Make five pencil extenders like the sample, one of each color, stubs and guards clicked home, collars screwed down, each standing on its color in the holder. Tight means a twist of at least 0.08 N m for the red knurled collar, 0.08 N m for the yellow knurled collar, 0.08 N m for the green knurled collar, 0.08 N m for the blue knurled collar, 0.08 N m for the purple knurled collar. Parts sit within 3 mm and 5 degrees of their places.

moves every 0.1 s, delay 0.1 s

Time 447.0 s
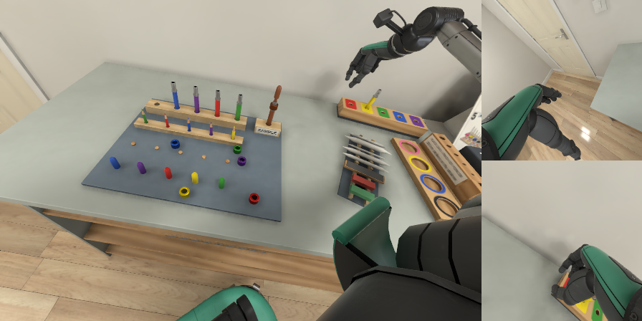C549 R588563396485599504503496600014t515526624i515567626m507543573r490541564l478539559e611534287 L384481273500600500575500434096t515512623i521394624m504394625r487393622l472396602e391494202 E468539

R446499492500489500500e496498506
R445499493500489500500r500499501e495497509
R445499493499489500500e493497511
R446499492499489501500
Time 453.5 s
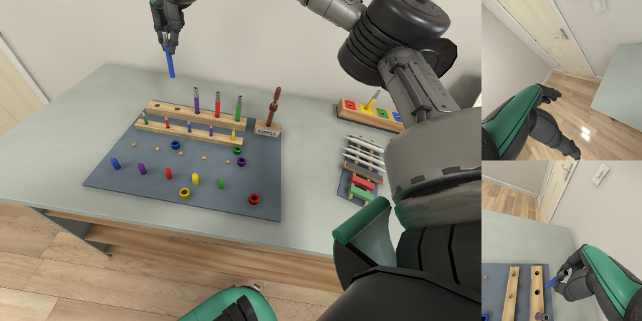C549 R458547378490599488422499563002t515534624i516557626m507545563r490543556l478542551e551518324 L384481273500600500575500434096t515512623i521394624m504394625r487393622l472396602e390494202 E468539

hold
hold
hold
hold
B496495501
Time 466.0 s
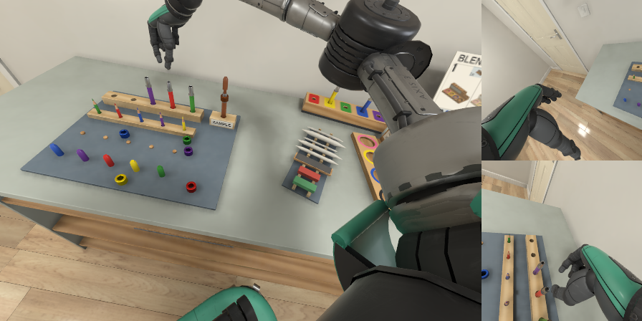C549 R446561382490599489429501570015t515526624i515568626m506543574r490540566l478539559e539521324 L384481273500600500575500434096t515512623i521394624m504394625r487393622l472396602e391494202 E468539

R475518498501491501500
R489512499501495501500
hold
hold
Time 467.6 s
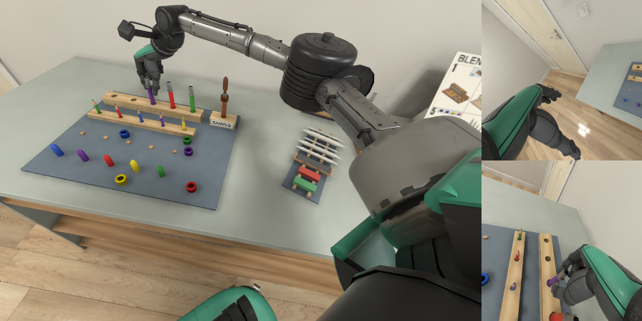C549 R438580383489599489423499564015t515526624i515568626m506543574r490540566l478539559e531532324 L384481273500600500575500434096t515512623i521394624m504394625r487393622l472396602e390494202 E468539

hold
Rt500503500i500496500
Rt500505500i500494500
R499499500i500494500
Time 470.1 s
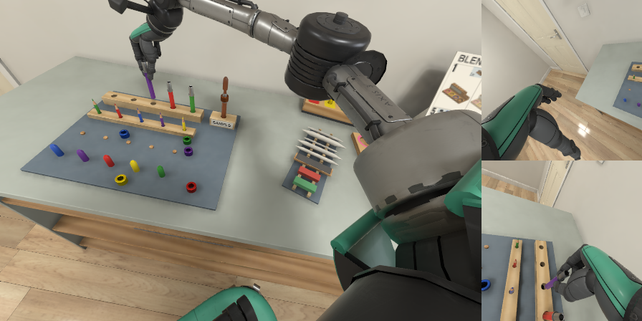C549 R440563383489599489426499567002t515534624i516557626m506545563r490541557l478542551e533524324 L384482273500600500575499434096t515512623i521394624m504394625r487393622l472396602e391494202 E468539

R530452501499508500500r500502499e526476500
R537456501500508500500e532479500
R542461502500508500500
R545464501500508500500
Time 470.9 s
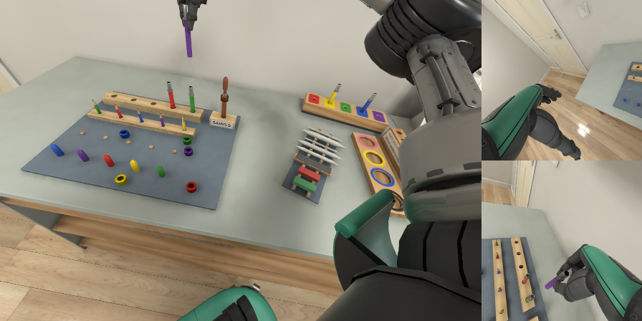C549 R475532384485599492444498583002t515534624i516557626m506545563r490543556l478542551e563512321 L384482273501600500575499434096t515512623i521394624m504394625r487393622l472396602e390494202 E468539

R554479501500507499500e533496490
R554480502500508499500
R555483502499508500500
R554484502499508500500
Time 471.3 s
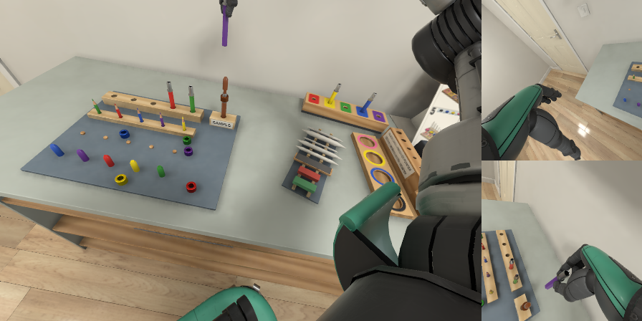C549 R498524385485599494454498589002t515534624i516557626m506545563r490543556l478542551e577512316 L384481273500600500575499434096t515512623i521394624m504394625r487393622l472396602e390494202 E468539

R555486502500508499500
R556486502500507499500
R556488502500507500500
R556490502499508500500
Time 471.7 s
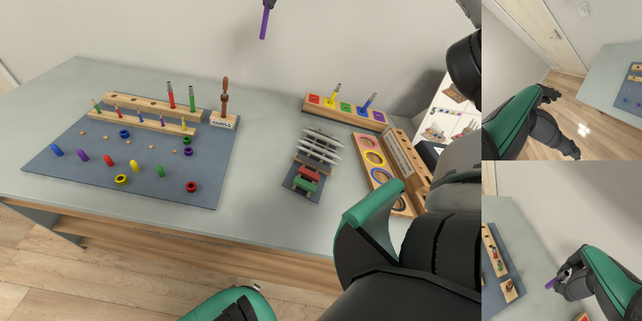C549 R522519385484599496464498593002t515534624i516557626m506545563r490543556l478542551e588515311 L384481273500600500575499434096t515512623i521394624m504394625r487393622l472396602e390494202 E468539

R556491502499508499500e519504487
R556492502500508499500e518504487
R557493501500508500500e518507486
R557496501500508500500
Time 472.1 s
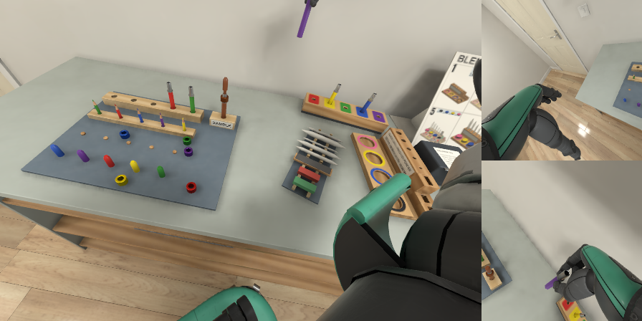C549 R545515386484599497475498597002t515534624i516557626m506545563r490543556l478542551e596518305 L384482273500600500575499434096t515512623i521394624m504394625r487393622l472396602e390495202 E468539

R557497502500508499500
R556498502500508499500
R556499502500508500500
R557501502499508500500
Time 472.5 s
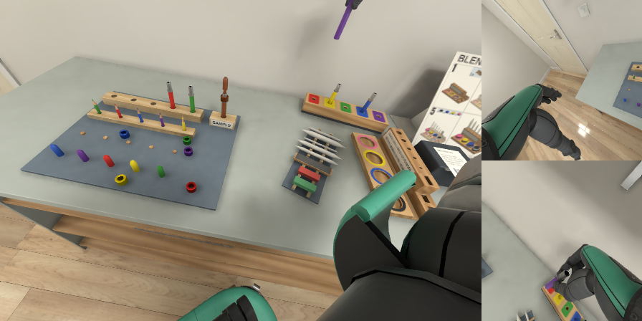C549 R570515387483599499487499599002t515534624i516557626m506545563r490543556l478542551e601521301 L384482273500600500575500434096t515512623i521394624m504394625r487393622l472396602e390494202 E468539

R557502502500508499500
R556504501500507499500
R556506501500507500500
R556508502500508500500
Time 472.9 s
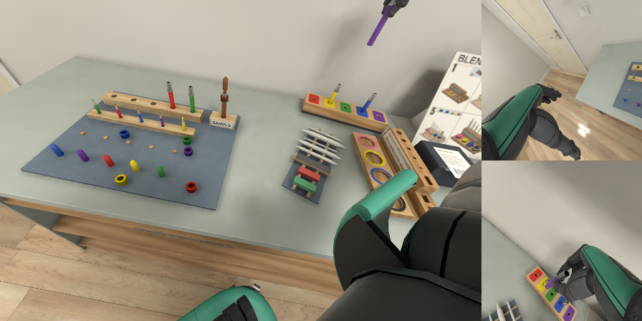C549 R594516388483599501498499600002t515534624i516557626m506545563r490543556l478542551e603523299 L384482273500600500575500434096t515512623i521394624m504394625r487393622l472396602e390494202 E468539

R556511502500508499500
R555514502500508499500
R553517502500508499500
R552521501501508499500
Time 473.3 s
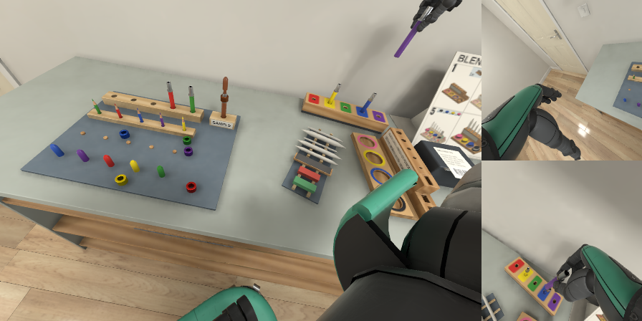C549 R617522389483599502509500600002t515534624i516557626m506545563r490543556l478542551e603523298 L384482273500600500575500434096t515512623i521394624m504394625r487393622l472396602e390494202 E468539

R549527501501508499500
R545533501500509499500
R538540502500509499500
R530545501501508499500
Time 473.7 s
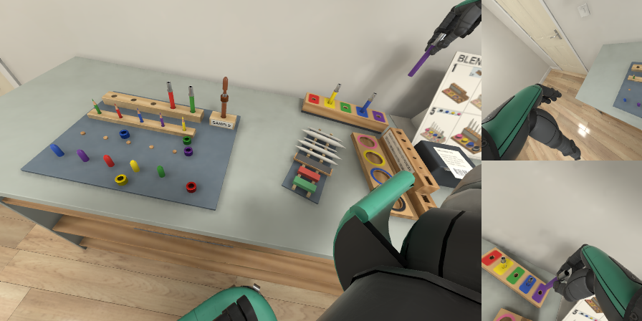C549 R636536389483599504521499598002t515534624i516557626m506545563r490543556l478542551e605525297 L384482273500600500575500434096t515512623i521394624m504394625r487393622l472396602e390494202 E468539

R519541500501508499500
R508531500501507499500
R502516500500505500500
R500505500500502500500
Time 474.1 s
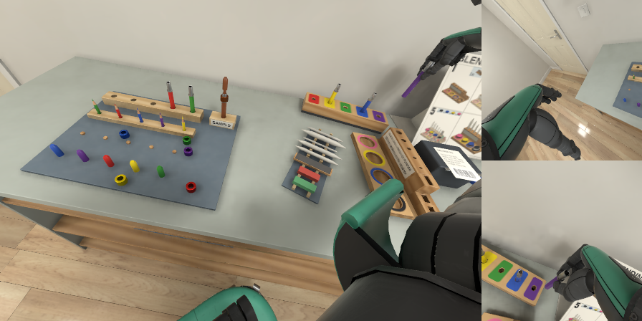C549 R641550389485599506531499595002t515534624i516557626m506545563r490543556l478542551e609531292 L384481273500600500575500434096t515512623i521394624m504394625r487393622l472396602e390494202 E468539

hold
hold
R497511501
R494523503
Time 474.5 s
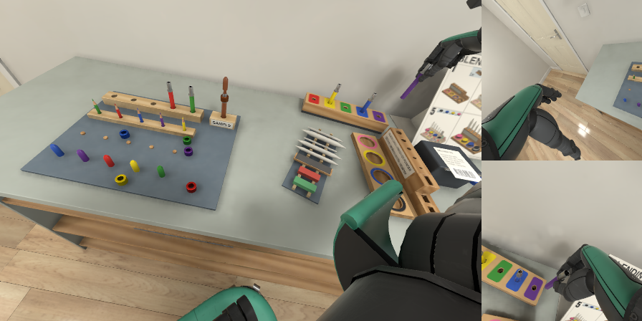C549 R641551390485599506531499595002t515534624i516557626m506545563r490543556l478542551e609532291 L384482273500600500575500434096t515512623i521394624m504394625r487393622l472396602e390494202 E468539

R492529503
R492528503501500501500
R493528503
R494526502
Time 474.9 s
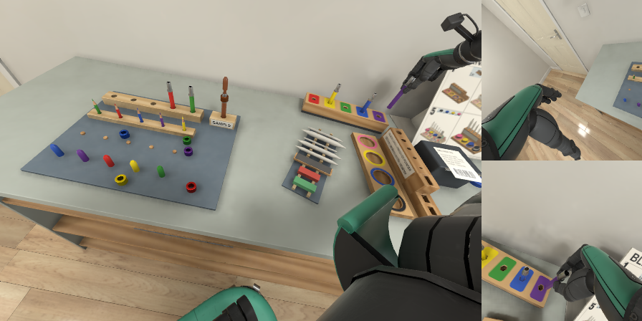C549 R637564391484599507531499595002t515534624i516557626m506545563r490543556l478542551e612535287 L384482273500600500575500434096t515512623i521394624m504394625r487393622l472396602e390494202 E468539

R496518501
R498511500
R500505500501500501500
R500503500
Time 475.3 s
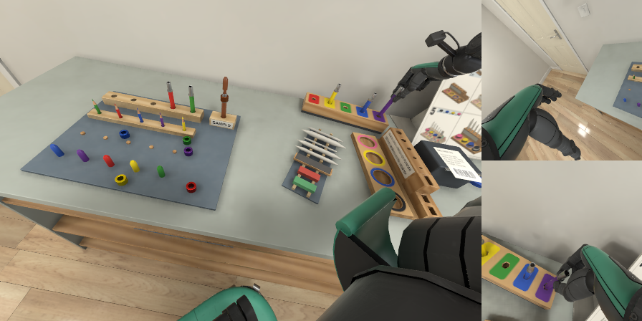C549 R636570392484598507531498595002t515534624i516557626m506545563r490543556l478542551e612536285 L384482273500600500575500434096t515512623i521394624m504394625r487393622l472396602e390494202 E468539

R501504501
R501505501
R500506500
R500505499
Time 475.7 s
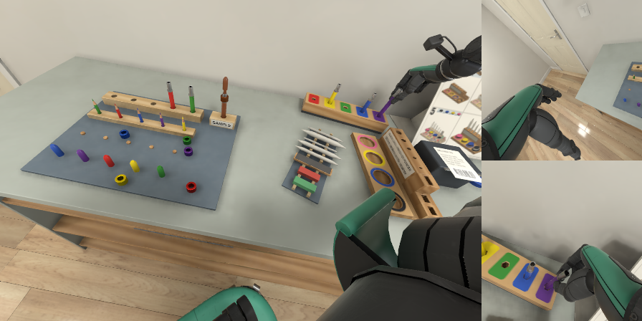C549 R636572392484598507531498595002t515534624i516557626m506545563r490543556l478542551e612536285 L384482273500600500575500434096t515512623i521394624m504394625r487393622l472396602e390494202 E468539

R500503499
R500501500
hold
hold
R500505500
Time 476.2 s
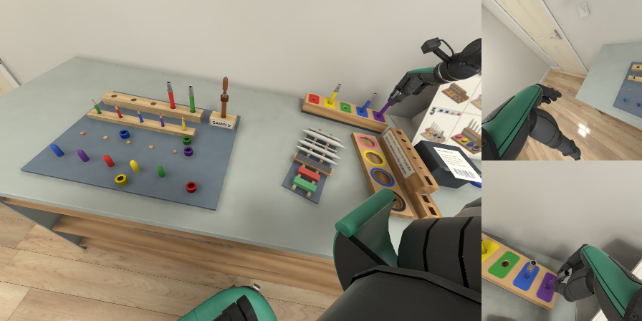C549 R636573392484598508531498595002t515534624i516557626m506545563r490543556l478542551e612536285 L384482273500600500575500434096t515512623i521394624m504394625r487393622l472396602e390494202 E468539

R500511500
R500515499
R500514500
R500510500
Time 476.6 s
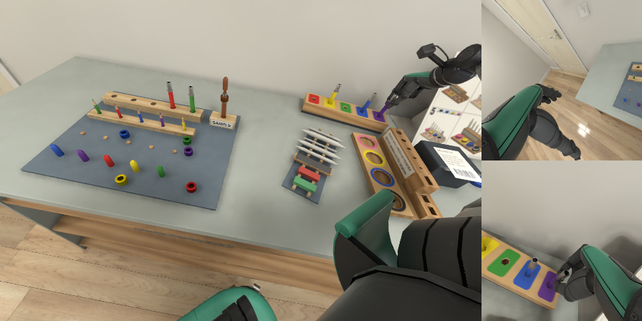C549 R636578392484598507531498595002t515534624i516557626m506545563r490543556l478542551e613537285 L384482273500600500575500434096t515512623i521394624m504394625r487393622l472396602e390494202 E468539

R500506500
hold
hold
hold
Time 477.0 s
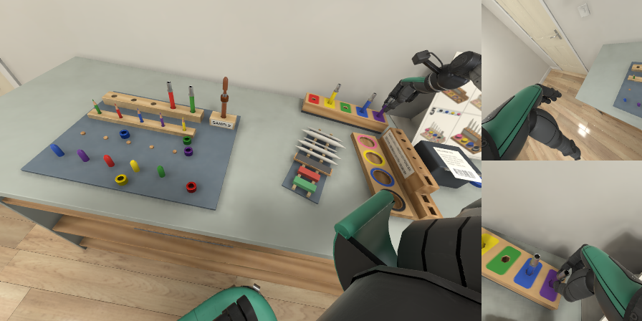C549 R636579393484598508531498595002t515534624i516557626m506545563r490543556l478542551e613537285 L384482273500600500575500434096t515512623i521394624m504394625r487393622l472396602e390494202 E468539

R500500500t502508498i502491497
R500499500t500503499i500497499
R500498500t500499500i500501500
R500495500t500499500
R500491499t500498500i500502500
